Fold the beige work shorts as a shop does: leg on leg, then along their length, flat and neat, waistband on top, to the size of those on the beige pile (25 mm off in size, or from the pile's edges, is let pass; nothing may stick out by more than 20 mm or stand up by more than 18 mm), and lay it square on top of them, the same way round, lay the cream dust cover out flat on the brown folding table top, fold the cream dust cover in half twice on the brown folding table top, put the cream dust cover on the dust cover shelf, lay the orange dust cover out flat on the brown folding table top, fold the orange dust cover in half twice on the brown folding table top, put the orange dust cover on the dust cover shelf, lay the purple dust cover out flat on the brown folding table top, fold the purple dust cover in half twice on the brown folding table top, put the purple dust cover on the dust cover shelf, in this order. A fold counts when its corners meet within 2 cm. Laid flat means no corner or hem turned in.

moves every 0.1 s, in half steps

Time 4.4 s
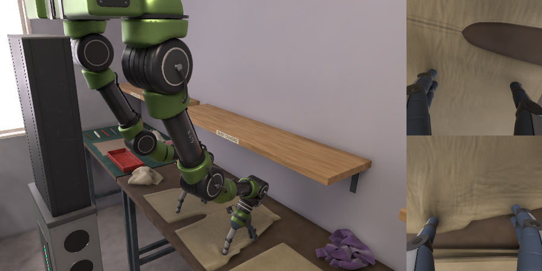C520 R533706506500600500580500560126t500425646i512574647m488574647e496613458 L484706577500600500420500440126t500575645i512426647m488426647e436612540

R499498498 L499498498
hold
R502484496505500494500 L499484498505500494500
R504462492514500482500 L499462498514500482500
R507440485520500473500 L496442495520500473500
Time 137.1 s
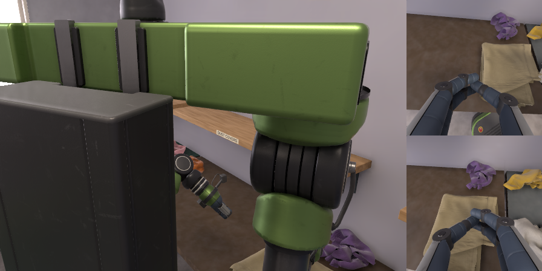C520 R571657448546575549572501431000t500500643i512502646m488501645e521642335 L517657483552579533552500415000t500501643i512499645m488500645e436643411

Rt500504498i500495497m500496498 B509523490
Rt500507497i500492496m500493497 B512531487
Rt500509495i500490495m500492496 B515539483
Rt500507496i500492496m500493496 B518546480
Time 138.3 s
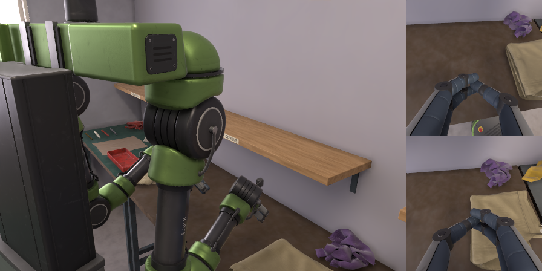C520 R544657483554575539558500418000t500501642i512502646m488501645e474642381 L498657527558579522535500406000t500501643i512499645m488500645e406643472

Rt500508496 B523560474
Rt500509495i500491495m500491496 B521556476
B520550478
Ri500491496 B518544481
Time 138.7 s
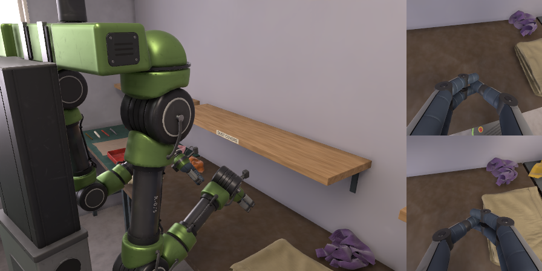C520 R536657497557574534552500414000t500501642i512501645m488500645e459642400 L493657545559579517528500404000t500501643i512499645m488500645e397643496

Rt500508496m500492496 B514537484
Rt500507496i500492496m500493496 B511530487
Rt500506497i500493497m500494497 B508522490
B505513494
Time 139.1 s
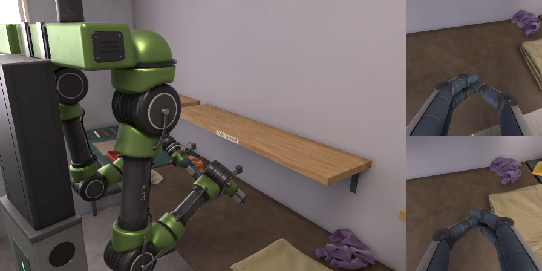C520 R532657505558575532548500412000t500501642i512501645m488500645e451642412 L491657554560579515524500403000t500501643i512499645m488500645e393643509

Rt500507497i500492496 B502505498
Rt500506497i500493496 B501506499
Rt500505498i500494497m500495498 B501513497
Rt500504498i500495497m500496498 B501523494
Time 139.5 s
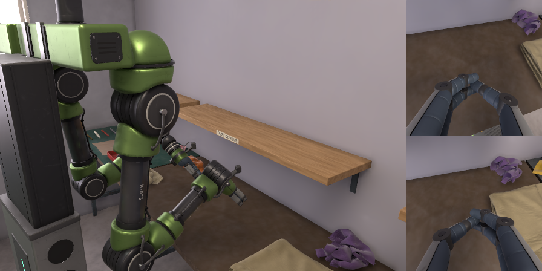C520 R531657506558575532547501412000t500501643i512502646m488501645e449642414 L491657555560579515523501403000t500501643i512499645m488500645e391643513

B502532492
Rt500504498 B503540490
Rt500505497i500494497m500495497 B503547488
Ri500493497m500494497 B504554486
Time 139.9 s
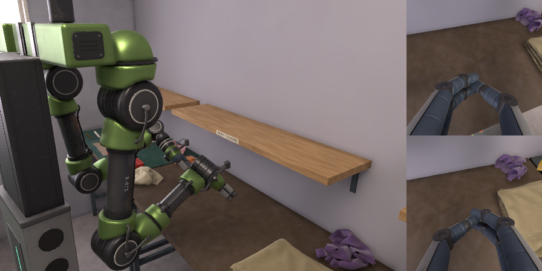C520 R521657516559575530545500411000t500501642i512502646m488501645e437642426 L482657567560579513521500402000t500501643i512499645m488500645e382643525

Rt500506497i500492497m500493497 B505559485
Rt500509496i500490496m500491496 B505562484
Rt500507497i500492496m500493497 B505566483
Rt500501500i500497498m500498499 B505568482
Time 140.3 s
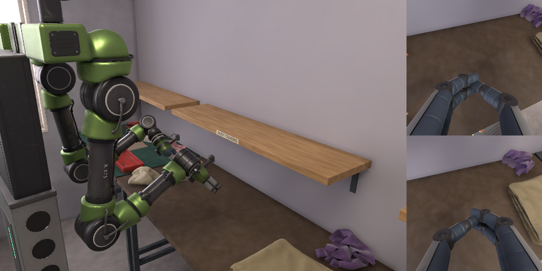C520 R508657530561575527541500409000t500501643i512501646m488500645e419642445 L471657583561579510516500401000t500501643i512499645m488500645e369643547

Rt500498501i500500499m500501500 B505569482
Ri500499499m500500499 B505569482
Rt500502499i500496498m500497498 B506568482
Rt500505497i500493497m500494497 B506565483
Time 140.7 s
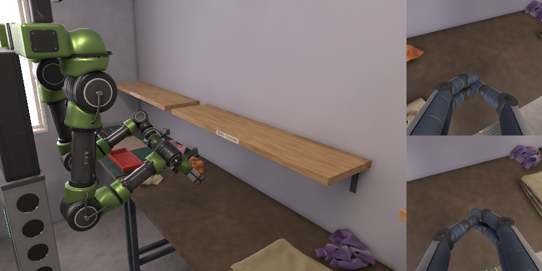C520 R492657548562574524536500407000t500500643i512503646m488502645e399642467 L459657602561579507510500401000t500501643i512499645m488500645e355643572

Rt500507496i500491496m500492497 B505561485
B504556486
Rt500506497i500493496m500494497 B503550487
Rt500503499i500495498m500496498 B503543488
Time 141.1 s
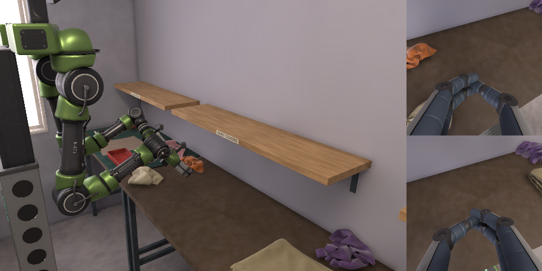C520 R481657563563575521531500405000t500501642i512502646m488501645e384642486 L450657620562579504506500400000t500501643i512499645m488500645e345643593

B503536491
B502528493
Rt500502499i500496498m500497499 B501519495
Rt500501500i500497498m500498499 B501510497
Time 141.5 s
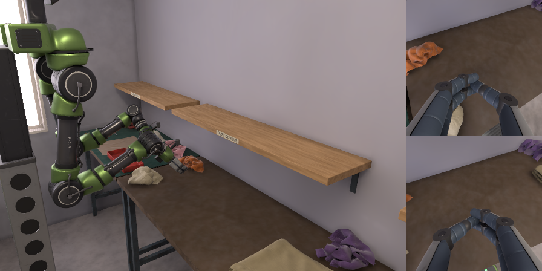C520 R475657571564575519529500404000t500500643i512502646m488501645e377642496 L445657628562579502504500400000t500501643i512499645m488500645e340643604

hold
hold
Ri500497499m500498499
Rt500500499
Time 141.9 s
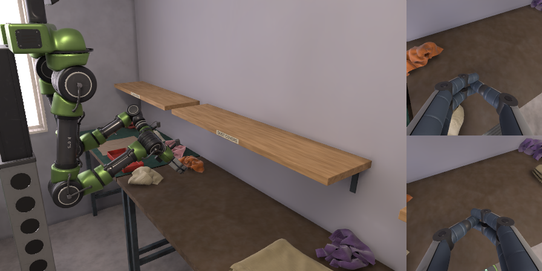C520 R475657571564575520529500404000t500501643i512502646m488501646e376642497 L445657628562579502504500400000t500501643i512499645m488500645e340643605

Rt500499500i500497499
Rt500501500
Rt500506497i500493496m500494497
Rt500504498i500495497m500496498
